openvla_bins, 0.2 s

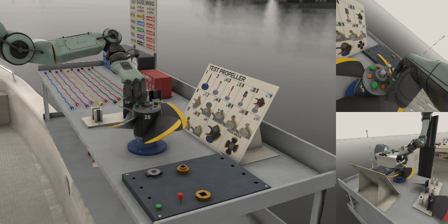R -114 -25 1313, 7 97 23, 53 16 -83, 12, tips 22 34 129, 23 77 130, 8 52 89, -13 48 79. Base. Camera 1466, 1 -94 -33

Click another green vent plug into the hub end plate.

128 124 128 126 127 130 21 128 130 128 128 128 128 128 128 128 128 128 128 128 128 128
